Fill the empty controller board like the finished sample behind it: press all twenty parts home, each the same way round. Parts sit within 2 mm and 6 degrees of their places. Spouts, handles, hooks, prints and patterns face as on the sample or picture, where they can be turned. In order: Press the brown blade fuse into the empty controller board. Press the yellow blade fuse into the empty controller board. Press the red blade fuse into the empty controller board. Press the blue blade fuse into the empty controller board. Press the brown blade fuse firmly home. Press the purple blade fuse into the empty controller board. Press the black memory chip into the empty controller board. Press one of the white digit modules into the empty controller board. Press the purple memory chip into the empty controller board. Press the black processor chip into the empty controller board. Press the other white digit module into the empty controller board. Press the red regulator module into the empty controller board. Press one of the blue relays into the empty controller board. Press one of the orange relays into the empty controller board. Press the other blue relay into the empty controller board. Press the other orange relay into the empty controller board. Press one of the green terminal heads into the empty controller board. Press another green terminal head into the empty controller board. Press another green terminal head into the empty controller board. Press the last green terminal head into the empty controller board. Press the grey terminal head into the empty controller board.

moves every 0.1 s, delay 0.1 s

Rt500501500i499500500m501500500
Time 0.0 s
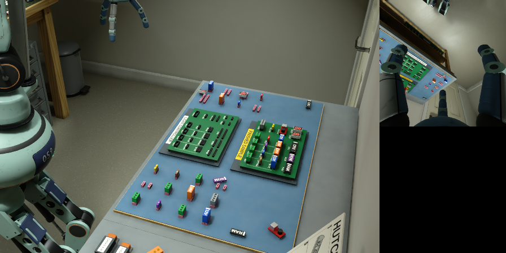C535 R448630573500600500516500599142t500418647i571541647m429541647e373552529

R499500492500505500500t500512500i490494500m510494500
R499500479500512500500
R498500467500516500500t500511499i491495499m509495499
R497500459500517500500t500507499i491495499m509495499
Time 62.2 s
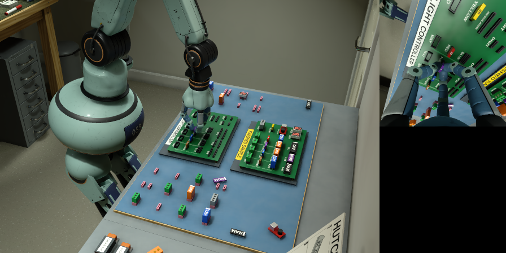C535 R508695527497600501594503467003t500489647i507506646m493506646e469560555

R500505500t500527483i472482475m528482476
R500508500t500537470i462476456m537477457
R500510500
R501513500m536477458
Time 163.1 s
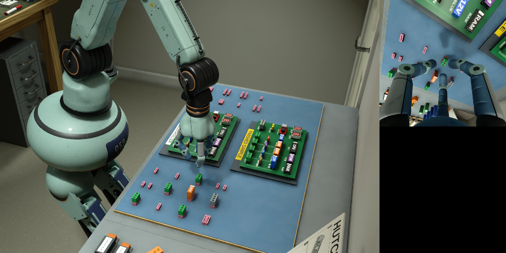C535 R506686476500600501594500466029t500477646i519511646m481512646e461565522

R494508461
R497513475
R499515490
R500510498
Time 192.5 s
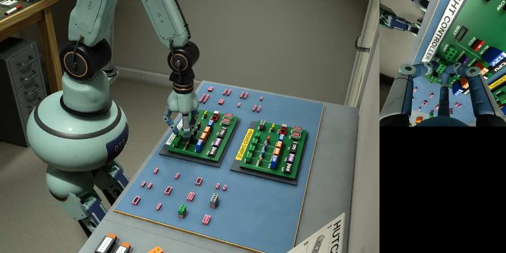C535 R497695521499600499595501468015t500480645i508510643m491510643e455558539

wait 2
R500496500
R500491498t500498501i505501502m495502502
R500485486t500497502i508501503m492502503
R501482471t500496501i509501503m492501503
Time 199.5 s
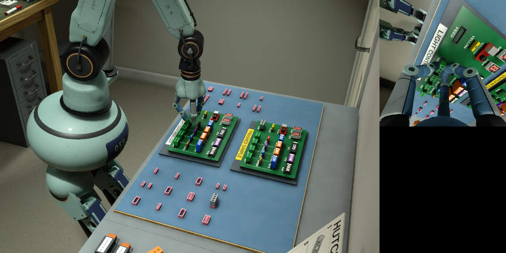C535 R503693539500600500594500467007t500485645i505508643m495508642e455558544

R500508500t500531480i472479471m526480475
R500510500t500533476i469477466m528478470
R500512500t500535474i468477463m530477467
R500511500
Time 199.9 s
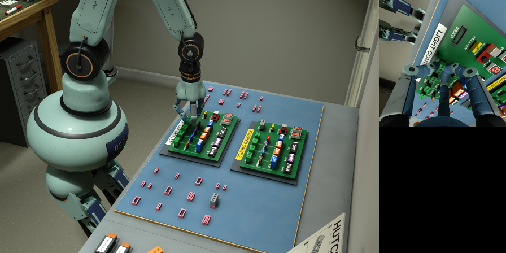C535 R503695539500600500594500466006t500485645i505508643m495508641e457558543

R499511500t500534475m529477468
Ri468476464
hold
hold
R500504500t500519490i481486485m517487487
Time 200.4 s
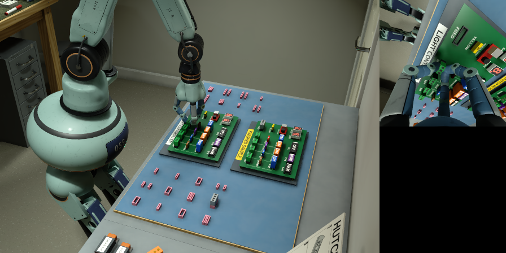C535 R503696539500600500594500466006t500486645i505508643m496508641e458559543

R500498500t500500501i499500500m501500500
R500497500t500498500i501501500m499501500
Rt500496499i503502499m497502499
Ri502501499m498501499
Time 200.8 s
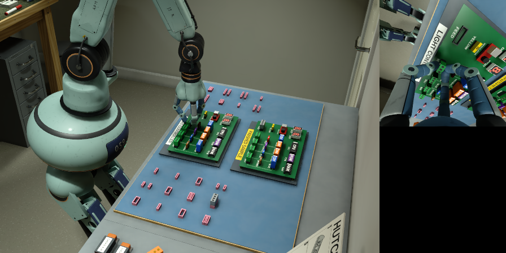C535 R503695539500600500594500466011t500483646i507510644m494510642e457558543

hold
Ri505501501m497500502
Rt500500501
hold
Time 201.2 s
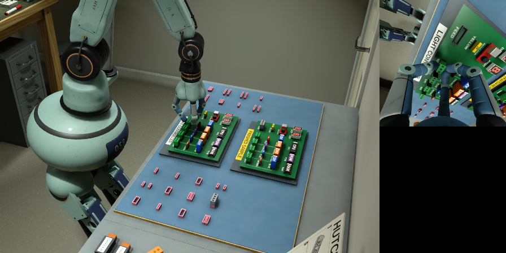C535 R503695539500600500594500466016t500481644i510511644m492511642e457558543

hold
R500496500m499500500
R500491498t500498500i502500501m496501501
R502483489t500497500i504500501m493501502
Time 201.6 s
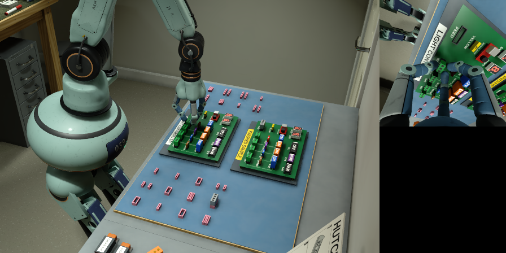C535 R503694539500600500594500466018t500481645i513512644m490511643e456558544

R504478477t500497501i506500502m492501503
R507485463t500497501
R510494452i504500501m496500502
R511500449m497500501
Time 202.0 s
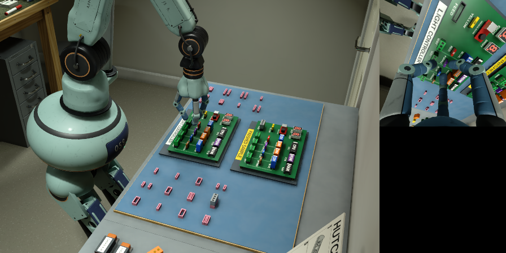C535 R505687527500600500594500466028t500477646i518511646m482512646e451556542

R511501447
R510501448
R510500448
R511500448
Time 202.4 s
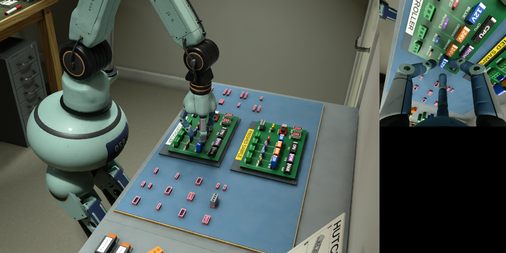C535 R510687504500600501594500466030t500477646i520511646m480511647e457560535

R511501448499501500500
R511501447
R510500447
R510500448
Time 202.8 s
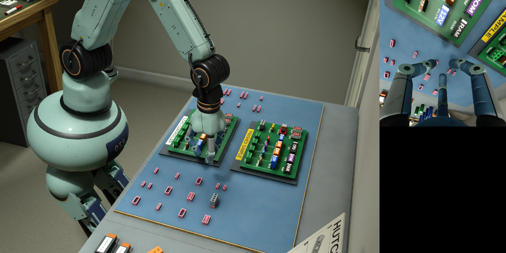C535 R514687481500600500594500466030t500477646i520511646m480512647e464565524

R511501448
R510506451
R508512457
R505518474
